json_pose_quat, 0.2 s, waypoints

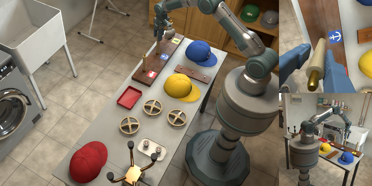R 718 -26 192, -1 1 -100, -96 29 1, 34. Base. Camera -143 1102 1422, 41 -44 -80, -73 -68 0
{"arm": {"position": [0.718, -0.026, 0.192], "rotation": [0.000, 0.595, -0.804, -0.004], "gripper": 0.034}, "base": [0.000, 0.000, 0.000]}

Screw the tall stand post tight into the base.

{"arm": {"position": [0.718, -0.034, 0.193], "rotation": [0.002, 0.788, -0.616, -0.006]}}
